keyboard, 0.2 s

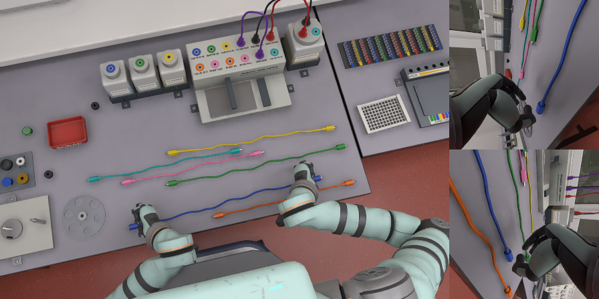R 235 1035 199, 61 79 8, -25 10 96, 4, tips 15 27 91, 15 52 92, 6 37 62. L -219 1034 81, -59 79 -15, 26 1 -97, 5, tips 14 -26 90, 15 -52 92, 5 -36 62. Base. Camera 1801, 0 97 26, 100 0 0

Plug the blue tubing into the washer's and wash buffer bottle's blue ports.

R> d4 f2 s2 l1 L> f3 s3 k1 j1
